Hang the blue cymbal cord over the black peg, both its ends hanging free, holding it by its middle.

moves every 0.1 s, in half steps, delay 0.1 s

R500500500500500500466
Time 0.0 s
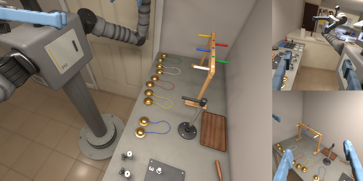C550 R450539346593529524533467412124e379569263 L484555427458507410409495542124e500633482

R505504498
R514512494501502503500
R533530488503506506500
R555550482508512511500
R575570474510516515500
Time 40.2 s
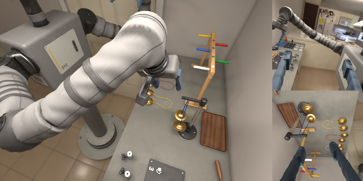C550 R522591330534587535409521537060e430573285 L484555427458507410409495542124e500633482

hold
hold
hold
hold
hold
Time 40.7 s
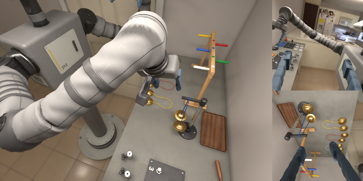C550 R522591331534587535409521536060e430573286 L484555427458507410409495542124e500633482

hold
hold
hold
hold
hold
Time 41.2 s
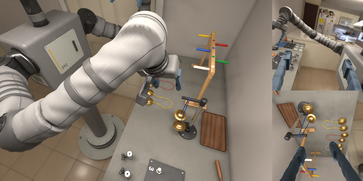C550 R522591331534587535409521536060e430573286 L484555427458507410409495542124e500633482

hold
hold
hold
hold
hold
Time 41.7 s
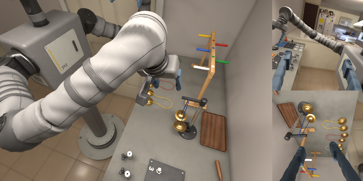C550 R522591331534587535409521536060e430573286 L484555427458507410409495542124e500633482

hold
hold
hold
hold
hold
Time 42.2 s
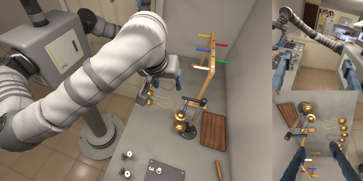C550 R522591331534587535409521536060e430573286 L484555427458507410409495542124e500633482

done
